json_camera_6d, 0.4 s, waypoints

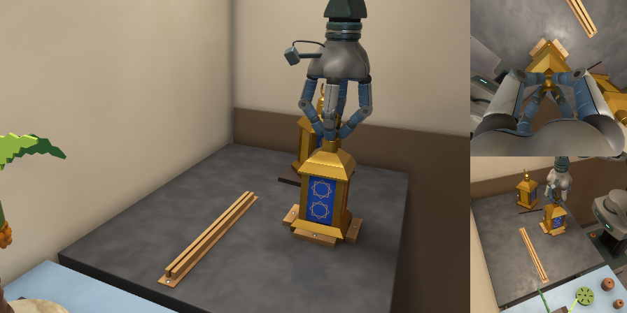R 182 -53 701, -2 93 36, 41 -32 85, 20, tips 0 -20 157, 20 0 157, 0 20 157, -19 0 157. Base. Camera 414, 1 -93 -36
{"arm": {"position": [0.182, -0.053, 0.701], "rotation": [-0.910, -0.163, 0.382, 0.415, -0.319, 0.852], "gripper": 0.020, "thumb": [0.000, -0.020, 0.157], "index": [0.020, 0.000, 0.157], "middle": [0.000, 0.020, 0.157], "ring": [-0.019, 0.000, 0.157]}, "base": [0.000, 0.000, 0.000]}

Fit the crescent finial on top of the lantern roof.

{"arm": {"position": [0.182, -0.051, 0.702], "rotation": [-0.267, -0.351, 0.897, 0.963, -0.079, 0.256], "gripper": 0.006, "thumb": [0.000, -0.010, 0.152], "index": [0.004, 0.000, 0.148], "middle": [0.002, 0.004, 0.149], "ring": [-0.004, 0.000, 0.149]}, "base": [0.000, 0.000, 0.000]}
